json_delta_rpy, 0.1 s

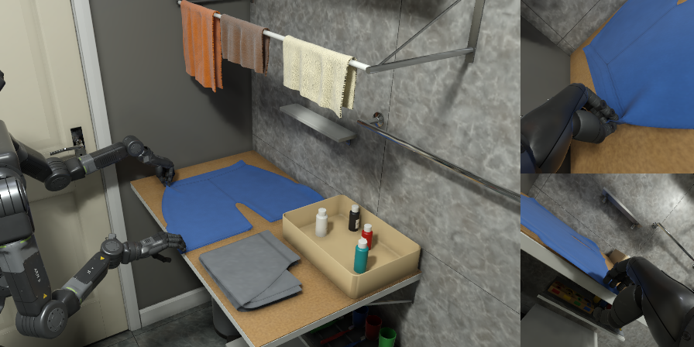R 465 -68 794, 64 0 -76, 76 0 64, 45, tips 15 16 124, 21 77 125, 4 77 125, -12 78 122, -27 80 109. L 611 364 816, 6 0 -100, -100 0 -6, 0, tips 16 -38 124, 26 -49 125, 4 -50 125, -12 -47 122, -28 -49 110. Base. Camera 25 -1398 1806, 45 76 -46, 86 -51 -1

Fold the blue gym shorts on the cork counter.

{"right": {"position": {"x": 3.1, "y": -0.8, "z": 1.5}, "grip": 0.44, "index": {"index_x": -0.9, "index_y": -1.7, "index_z": 0.2}}, "left": {"position": {"x": -0.2, "y": -0.4, "z": 0.4}, "index": {"index_x": -0.1, "index_y": -0.9, "index_z": 0.8}}}
